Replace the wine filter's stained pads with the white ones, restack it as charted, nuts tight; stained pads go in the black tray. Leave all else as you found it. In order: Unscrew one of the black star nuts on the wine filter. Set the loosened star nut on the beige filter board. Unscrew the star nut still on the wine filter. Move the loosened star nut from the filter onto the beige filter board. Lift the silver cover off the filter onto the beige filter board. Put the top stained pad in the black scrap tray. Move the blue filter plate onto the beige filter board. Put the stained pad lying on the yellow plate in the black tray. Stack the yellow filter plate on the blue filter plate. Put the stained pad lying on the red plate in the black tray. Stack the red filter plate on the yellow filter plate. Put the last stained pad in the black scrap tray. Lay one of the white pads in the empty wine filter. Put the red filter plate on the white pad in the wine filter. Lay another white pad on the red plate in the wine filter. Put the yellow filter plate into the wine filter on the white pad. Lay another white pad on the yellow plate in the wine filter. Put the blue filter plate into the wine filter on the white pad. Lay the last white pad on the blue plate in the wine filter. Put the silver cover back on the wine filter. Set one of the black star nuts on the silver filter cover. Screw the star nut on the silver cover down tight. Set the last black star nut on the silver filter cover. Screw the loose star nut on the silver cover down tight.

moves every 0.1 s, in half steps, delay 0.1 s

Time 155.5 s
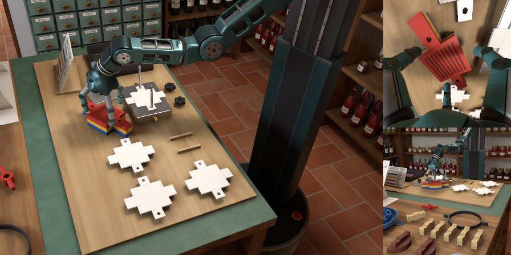C541 R441696495500600500600500492111t500438652i555532652m444532653e523637510

Rt500492500i495497500m501500500
Rt500499501i493496500m508495500
R500502500t500509501i487492499m516491500
Rt500517500i481489497m523487498
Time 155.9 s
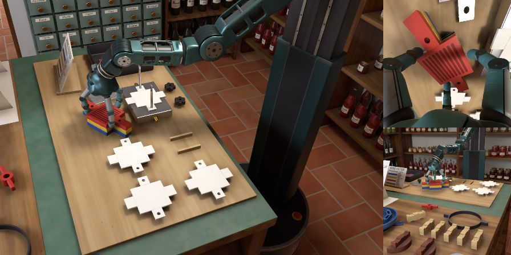C541 R442698495500600500600500492100t500437652i546527652m449530652e523637510

hold
Rt500522498i479488495m525485495
hold
R501488501t500521498
R501464501
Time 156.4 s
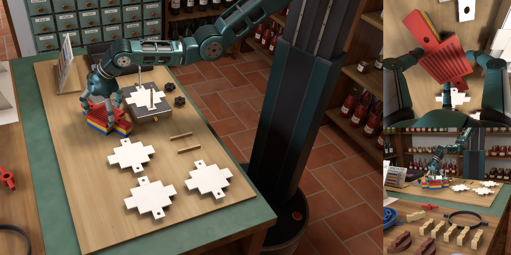C541 R441698495500600500600500492094t500440653i543525652m452528652e523637510

R508434509500506500500
R524412522500512500500
R542410537500520500500
R556420552500528500500
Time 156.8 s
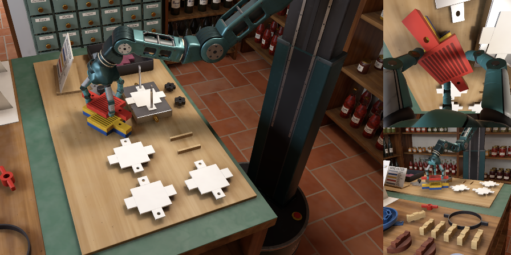C541 R444686497500600500599500488094t500440653i543525652m452528652e525639511

R564436560501532499500
R570450566501536499500
R572464569500538497500
R575478569500538497500
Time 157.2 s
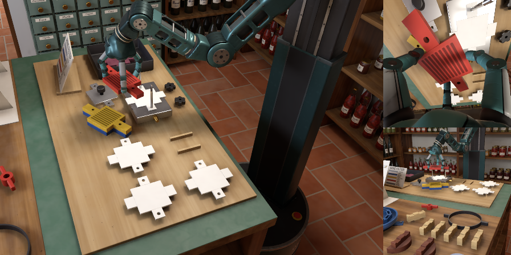C541 R457671510499600500594501466094t500440653i543525652m452528652e531645515

R565494562501534499500
R546512545501524499500
R528518526500514497500
hold
